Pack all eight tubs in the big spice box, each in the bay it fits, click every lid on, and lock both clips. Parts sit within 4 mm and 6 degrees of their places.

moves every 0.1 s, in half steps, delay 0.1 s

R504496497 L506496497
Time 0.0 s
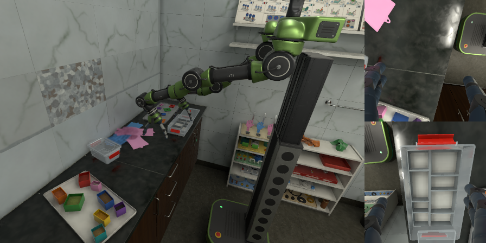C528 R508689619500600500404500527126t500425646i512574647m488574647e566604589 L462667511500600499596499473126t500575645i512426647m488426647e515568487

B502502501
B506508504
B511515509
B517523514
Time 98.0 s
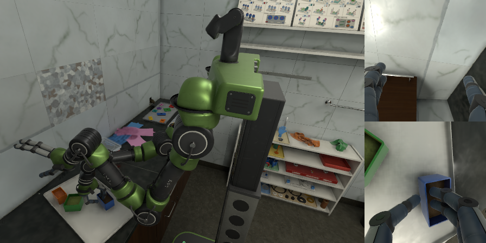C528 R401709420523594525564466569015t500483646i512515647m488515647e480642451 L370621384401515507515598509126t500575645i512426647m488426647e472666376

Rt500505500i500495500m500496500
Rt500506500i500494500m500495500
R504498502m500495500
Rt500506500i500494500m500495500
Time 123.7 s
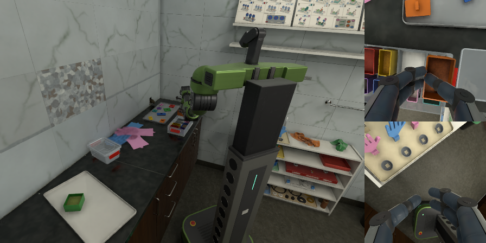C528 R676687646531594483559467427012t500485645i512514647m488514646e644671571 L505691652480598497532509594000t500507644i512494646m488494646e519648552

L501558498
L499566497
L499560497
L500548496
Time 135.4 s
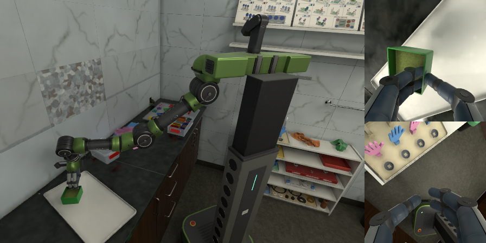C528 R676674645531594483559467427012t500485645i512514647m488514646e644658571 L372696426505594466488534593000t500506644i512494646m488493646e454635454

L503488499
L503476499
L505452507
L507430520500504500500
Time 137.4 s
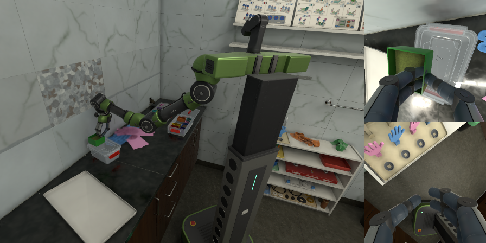C528 R676674645531594483559467427012t500485645i512514647m488514646e644658571 L374678523480594471547535581000t500506644i512494646m488494646e457639497

L556498656501538498500
L564496653502538501500
L575498648504538502500
L581496644503538504500
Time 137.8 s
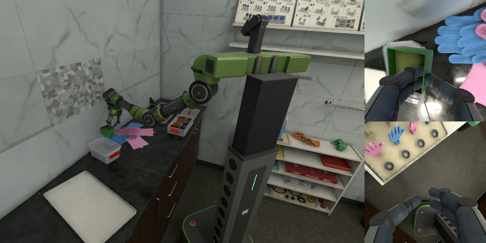C528 R676674646531594483559467427012t500485645i512514647m488514646e644658571 L383678551475594476565535568000t500506644i512494646m488494646e460636510

L591496638504538505500
L599496631506536506500
L609498625508536507500t500476486i500524486m500523487
L616498618508534507500
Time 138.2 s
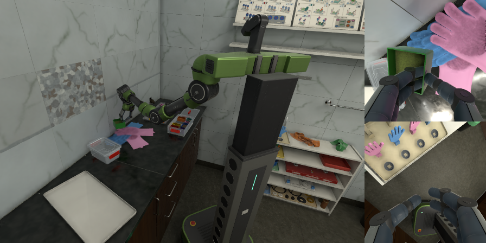C528 R676674646531594483559467427012t500485645i512514647m488514646e644658571 L398678575468593485577535553000t500506644i512494646m488494646e468638521

L624498611510534507500
L628496604511532506500
L635496596509532505500
L638496589509532505500
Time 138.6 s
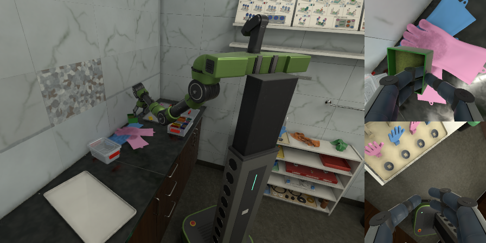C528 R676674646531594483559467427012t500485645i512514647m488514646e644658571 L419678595462592497585536538000t500506644i512494646m488494646e479643527

L644498583507532504500
L648498576508532502500
L651498571506532501500
L651498566504532500500
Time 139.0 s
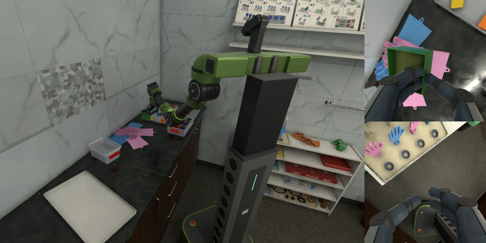C528 R676674646531594483559467427012t500485645i512514647m488514646e644658571 L444678610460591508590537523000t500506644i512494646m488494646e492647531

L653498563504532500500
L655498559503530499500
L656502556500532500500
L656504553496532498500
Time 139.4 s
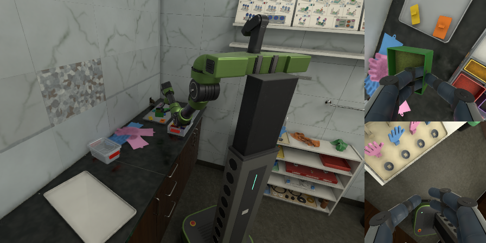C528 R676674646531594483559467427012t500485645i512514647m488514646e644658571 L471678622462591517593537506000t500506644i512494646m488494646e503649534

L654512552491534500500
L650522550485536499500
L632536542479536500500
L603548533478532499500
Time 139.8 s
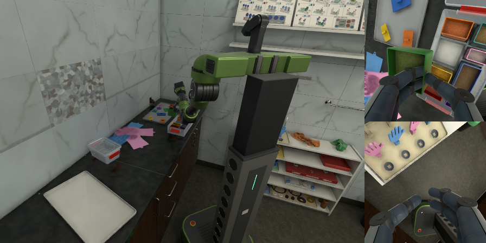C528 R676674646531594483559467427012t500485645i512514647m488514646e644658571 L498681632466592518592537485000t500506644i512494646m488494646e514646541

L566552520482524499500
L535546510489514499500
L512530502
hold
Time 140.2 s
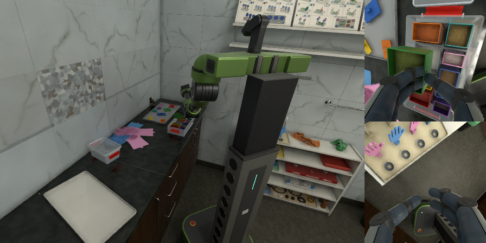C528 R676674646531594483559467427012t500485645i512514647m488514646e644658571 L509689636468594513589534469000t500506644i512494646m488494646e519640548

hold
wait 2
Lt500477487m500524486
hold
L498498495
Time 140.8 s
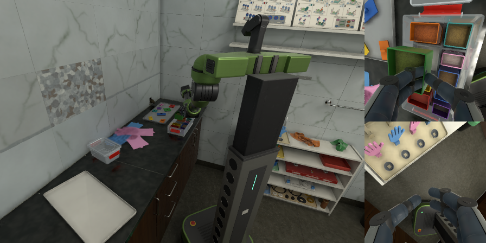C528 R676674646531594483559467427012t500485645i512514647m488514646e644658571 L509691636468594513589534469000t500507644i512494646m488494646e519639548

hold
L498498495
hold
hold
L497512496
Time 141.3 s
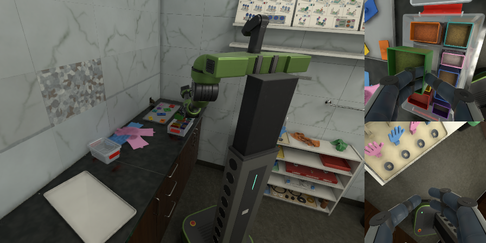C528 R676674646531594483559467427012t500485645i512514647m488514646e644658571 L509691636468594513589534469000t500507644i512494646m488494646e519640548

L497528496499500497500
L497552496
L497570496
L499572497500502500500
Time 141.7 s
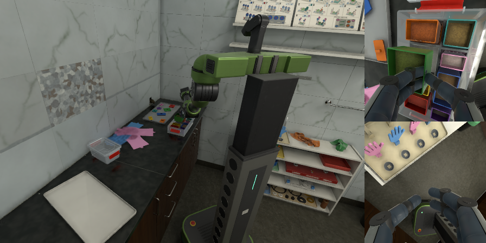C528 R676674646531594483559467427012t500485645i512514647m488514646e644658571 L509697636470594513589533468000t500507644i512494646m488494646e519640548

L499562497
L499544497
L499530497t500482491i500519490m500518490
L499516497t500494497i500507497m500506497
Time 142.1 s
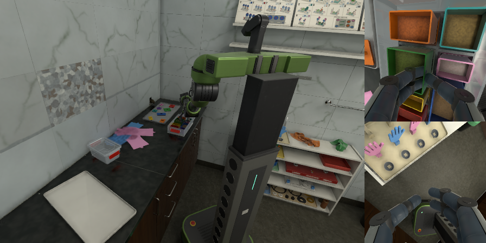C528 R676674646531594483559467427012t500485645i512514647m488514646e644658571 L509707636470594513589533468000t500507644i512494646m488494646e519639549

Lt500501500i500499500m500499500
Lt500502500i500498500m500498500
Lt500503500i500497500m500497500
L498500495t500504500i500497499m500497499
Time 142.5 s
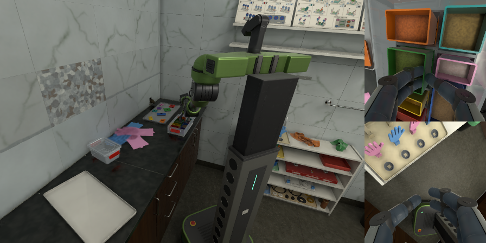C528 R676674646531594483559467427012t500485645i512514647m488514646e644658571 L509709636470594513589533468000t500508644i512491647m488491647e519638549

L498500495500500500500t500507501i500495500m500495500
Lt500509501
Lt500509502
Lt500508502
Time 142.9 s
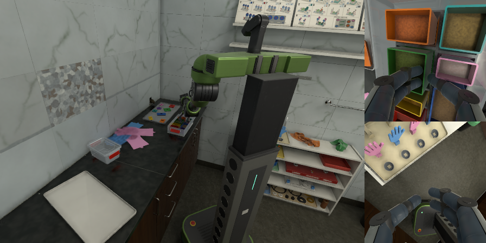C528 R676674646531594483559467427012t500485645i512514647m488514646e644658571 L509709636470594513589533468010t500514644i512487647m488487646e519638549

Lt500506502
hold
L497498496
L496498495
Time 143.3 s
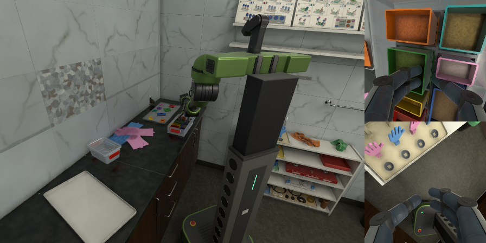C528 R676674646531594483559467427012t500485645i512514647m488514646e644658571 L509709636470594513589533468015t500519646i512486647m488486646e519638549

L495496497t500501500
L496494495
L496494495t500499500
hold
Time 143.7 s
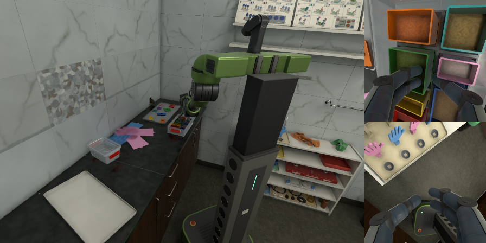C528 R676674646531594483559467427012t500485645i512514647m488514646e644658571 L508709636470594512589533468016t500519646i512486647m488486646e518638549

Lt500498500
L497498496t500498500
Lt500498500
Lt500498500
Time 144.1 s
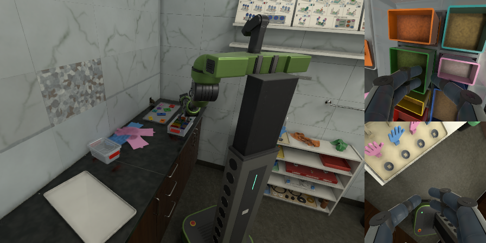C528 R676674646531594483559467427012t500485645i512514647m488514646e644658571 L508708636470594512589533468015t500518646i512486647m488486646e518638549

Lt500498499
L497494496
L497488496t500498499
L497478496
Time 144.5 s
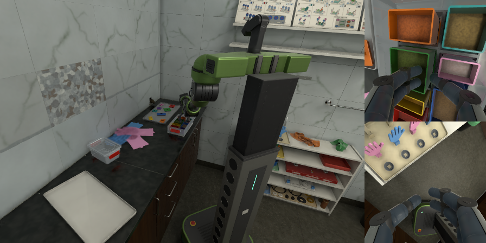C528 R676674646531594483559467427012t500485645i512514647m488514646e644658571 L508708636470594512589533468013t500516645i512486647m488486646e518638549

L499470497
L500464496
L500462496
L500452496
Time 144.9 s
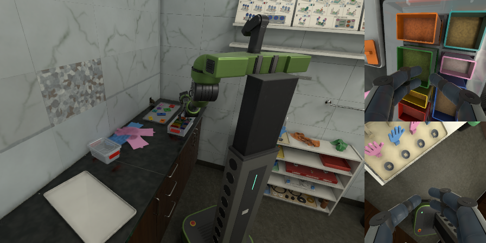C528 R676674646531594483559467427012t500485645i512514647m488514646e644658571 L508703636470594513589533468012t500515645i512486647m488486646e518639549

L499432497
L489416494504498500500
L475410487511494501500
L448418470520488502500
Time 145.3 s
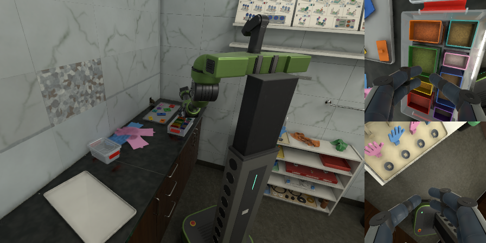C528 R676674646531594483559467427012t500485645i512514647m488514646e644658571 L507692636469594514589534469012t500515645i512486647m488486646e518639548

L418434451528482504500
L392452435533478507500
L377472421530478507500
L371488414523480508500
